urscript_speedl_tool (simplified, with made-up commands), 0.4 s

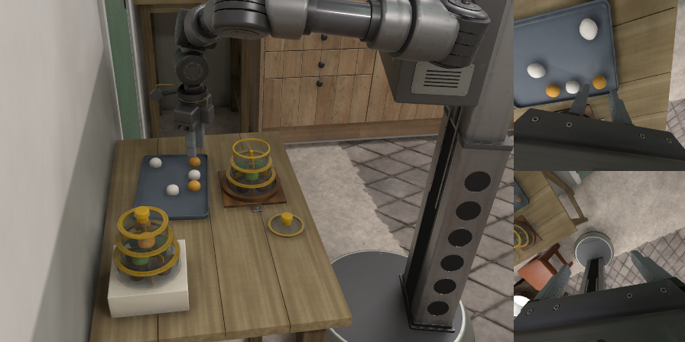R 114 354 1356, 0 100 0, 9 0 100, 110. L -132 634 1062, 1 100 0, 33 0 95, 35. Base. Camera 687, 1 55 84, 100 -2 0

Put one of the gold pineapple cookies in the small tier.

right: speedl(in_tool([0.000, 0.000, 0.000, 0.00, 0.00, 0.00]), a=5)
right: rq_move(0)
left: speedl(in_tool([0.001, -0.001, 0.005, 0.00, 0.00, 0.00]), a=5)
left: rq_move(174)
set_base([0.000, 0.000, 0.000])
